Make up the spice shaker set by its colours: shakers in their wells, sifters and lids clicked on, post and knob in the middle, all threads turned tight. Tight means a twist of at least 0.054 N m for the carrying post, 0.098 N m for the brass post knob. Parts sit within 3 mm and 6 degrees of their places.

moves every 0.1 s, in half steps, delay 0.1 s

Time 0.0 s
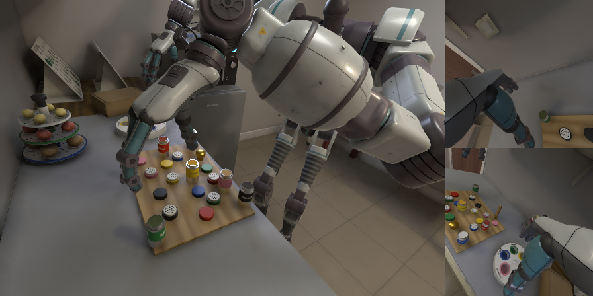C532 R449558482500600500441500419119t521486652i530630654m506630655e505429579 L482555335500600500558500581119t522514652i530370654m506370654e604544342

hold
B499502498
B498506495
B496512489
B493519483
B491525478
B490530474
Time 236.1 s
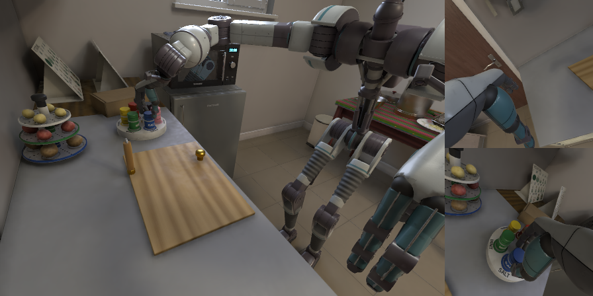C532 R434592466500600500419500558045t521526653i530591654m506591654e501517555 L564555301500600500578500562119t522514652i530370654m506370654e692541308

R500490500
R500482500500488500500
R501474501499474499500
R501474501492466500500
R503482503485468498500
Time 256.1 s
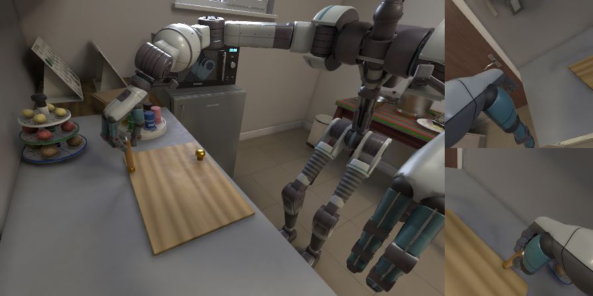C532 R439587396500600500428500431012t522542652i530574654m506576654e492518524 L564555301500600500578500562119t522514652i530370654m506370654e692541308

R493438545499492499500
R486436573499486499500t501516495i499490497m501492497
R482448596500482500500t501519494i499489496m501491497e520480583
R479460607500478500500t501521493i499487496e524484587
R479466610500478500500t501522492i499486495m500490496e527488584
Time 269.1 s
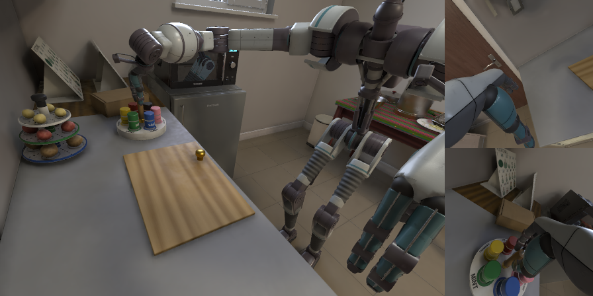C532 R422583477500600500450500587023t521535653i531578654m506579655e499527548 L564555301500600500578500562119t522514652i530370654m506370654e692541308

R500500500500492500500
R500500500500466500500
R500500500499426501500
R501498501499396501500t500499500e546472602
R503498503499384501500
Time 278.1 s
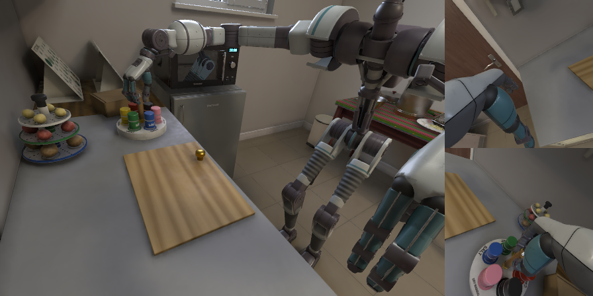C532 R423584477501600500435501424014t521539652i530572654m506574654e516523579 L564555301500600500578500562119t522514652i530370654m506370654e692541308

R500500500500574500500t502512497
R499500501501576501500i500489496
R499500501501578501500
R500502500501588501500
R500502500501600501500
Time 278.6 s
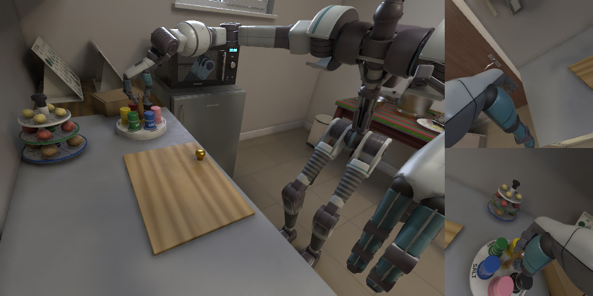C532 R423583476501600499402501479013t521539653i530572655m506574654e515523578 L564555301501600500578500562119t522514652i530370654m506370654e692541308

R499502501503610500500
R499502501503614500500
R500502500504616499500
R500500500504614499500t502510497i499491497m500497499e450536385
R501500501504582499500t501504499i500496499m500499500
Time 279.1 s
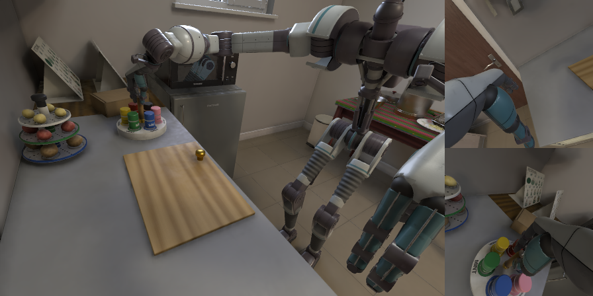C532 R422583477500600498427501568013t521539653i531572655m506573654e505532560 L564555301501600500578500562119t522514652i530370654m506370654e692541308

R503500500504540499500t500499500i500501500m500501500
hold
R501500501501500499500t500499500i500501500m500501500
Rt500499500m500501500
Rt500498500i500501500m500503500
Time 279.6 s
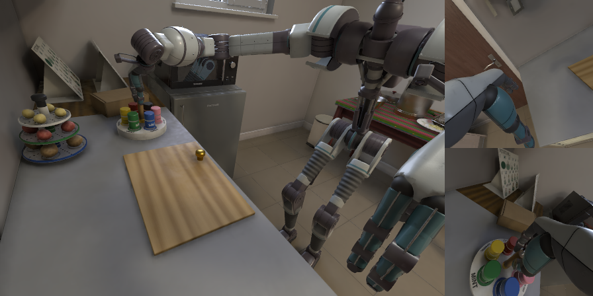C532 R422583477500600499447500585017t521537653i531574655m506575654e501535549 L564555301500600500578500562119t522514652i530370654m506370654e692541308

R501502499t500496500i500503500m500504500
Rt500497500i500504499m500503500
Rt500499500
R500500500500498500500t500502500i500501500
R500500500500494500500i499503500m500502500
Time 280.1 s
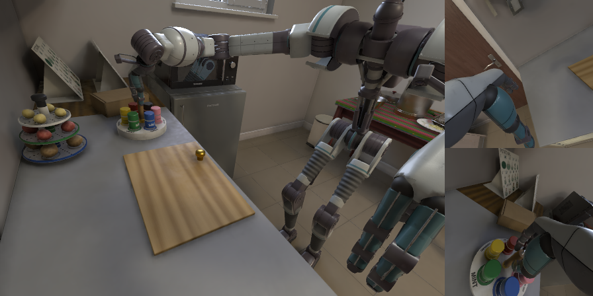C532 R422584477500600500447500585024t521534653i531578654m505579654e501535549 L564555301500600500578500562119t522514652i530370654m506370654e692541308

R500500500500476500500
R501500501500438500500
R501498501500404500500
R504498502499388501500e548456608
R504498502497386500500t500499500
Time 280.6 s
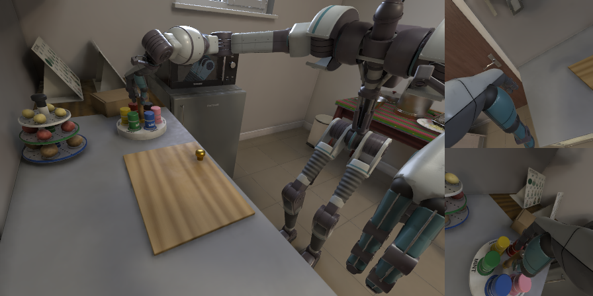C532 R422584476500600501414500551024t521536653i530581654m505581654e505532559 L564556301500600500578500562119t522514652i530370654m506370654e692541308

R504498502497390500500
R503498500497396500500
R501498499496406501500
R500498500494416500500
R500498503496422498500
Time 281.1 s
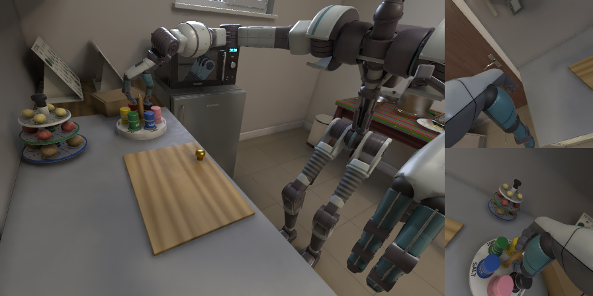C532 R423584476500600502407500464025t521535653i530581654m505581654e515524578 L564555301500600500578500562119t522514652i530370654m506370654e692541308

R498498504497426500500
R499500501497428500500
R500500500497428500500e493504490
R500500500499426499500
R500498500499426499500
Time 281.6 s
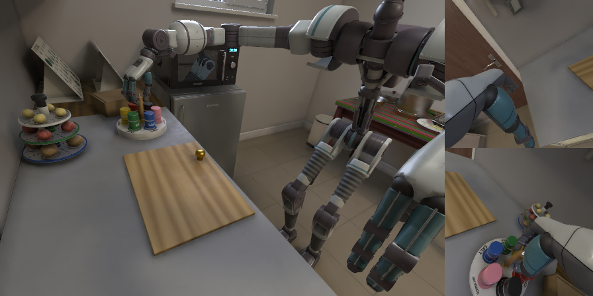C532 R423584477499600501447500415025t521535653i530581654m505581654e516523579 L564555301500600500578500562119t522514652i530370654m506370654e692541308

R500502500499426499500
R499500501499416499500
R499500501500404497500
R499500499500394497500
R499502499501390499500t500499500i500501500e438520372
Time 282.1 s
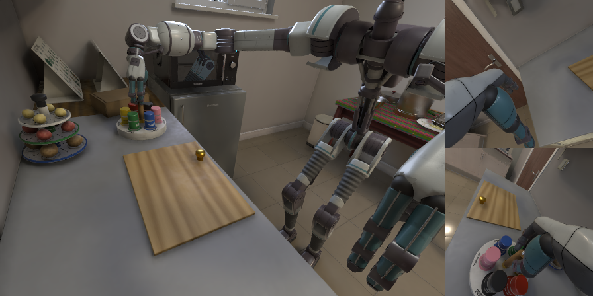C532 R423583478499600500517500402025t521535653i530581654m505581654e509530567 L564555301500600500578500562119t522514652i530370654m506370654e692541308

R500500497501412499500t500503500i500497500m500496500
R500496497503454497500i500496500m500495500
R501498499503514497500t500503500i500496500m500495500
R501498501503570500500t500498500i500496500m500495500
R503500503500602500500i500496500m500495500e551480619
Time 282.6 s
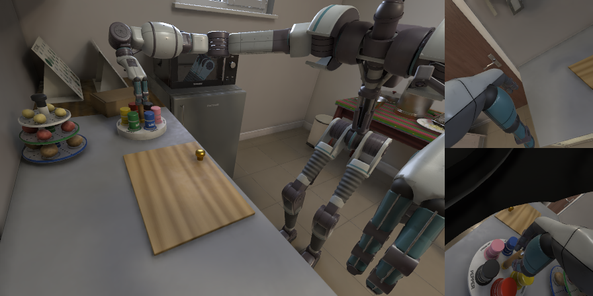C532 R423584477500600500552500415020t521536653i530577654m505575654e500533549 L564556300500600500578500562119t522514652i530370654m506370654e692541308

R504498502499608501500i500496500m500495500
R501496499497600500500t501501500i500499500m500499500
R500498497497588500500t501507499i500496498m501498498
R500500497496580501500t501513497i499493497m501496497
R501502499497576503500t501514496i499492497m500495497
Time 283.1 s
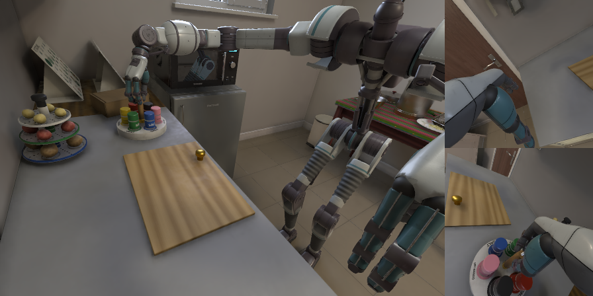C532 R423584477501600501470502405015t521537653i530573654m506573654e512527573 L564555301500600500578500562119t522514652i530370654m506370654e693541308

R503498500497574503500m500495498
R500498500499572501500t501512497i500492498
R500500500499572501500
R501500499500574500500
R501500499501578501500
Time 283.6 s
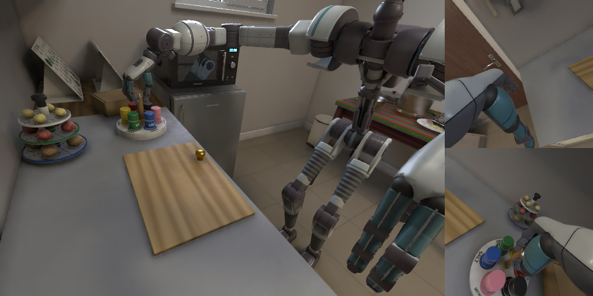C532 R423584477501600500419500441013t521539652i530573654m506573654e517523580 L564555301500600500578500562119t522514652i530370654m506370654e692541308

R499500499501582501500
R499500499501590501500
R500500500501600501500
R500502500503608500500e455538422
R499502499503614500500
